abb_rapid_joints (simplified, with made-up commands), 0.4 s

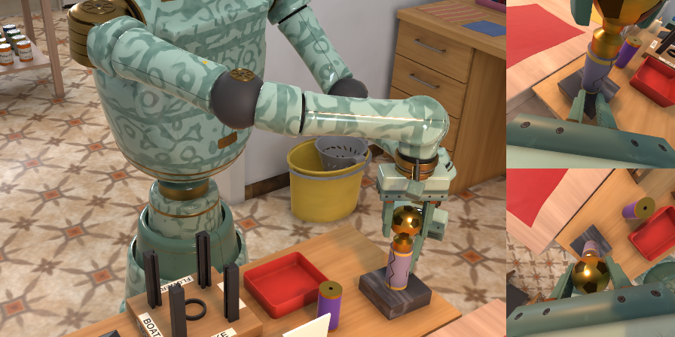R joints 91 -1 -90 43 -127 102 -119, 608 -31 160, 1 0 -100, -75 -66 -1, 54. L joints 46 7 -31 56 92 -71 131, 596 6 50, 20 -78 -59, -97 -25 0, 20. Torso joints 310. Base. Camera 986 -872 816, -56 64 -52, 75 66 1
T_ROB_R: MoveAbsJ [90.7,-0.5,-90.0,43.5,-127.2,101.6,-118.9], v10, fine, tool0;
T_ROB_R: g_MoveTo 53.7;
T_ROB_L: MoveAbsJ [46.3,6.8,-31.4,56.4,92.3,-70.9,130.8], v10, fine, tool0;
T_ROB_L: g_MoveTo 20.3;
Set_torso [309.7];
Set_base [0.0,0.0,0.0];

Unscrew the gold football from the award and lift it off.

T_ROB_R: MoveAbsJ [92.5,-1.2,-94.6,42.6,-121.8,100.0,-154.0], v50, fine, tool0;
T_ROB_R: g_MoveTo 44.0;
T_ROB_L: MoveAbsJ [46.4,6.5,-31.8,55.1,91.5,-70.9,130.7], v30, fine, tool0;
Set_base [0.0,0.1,0.0];
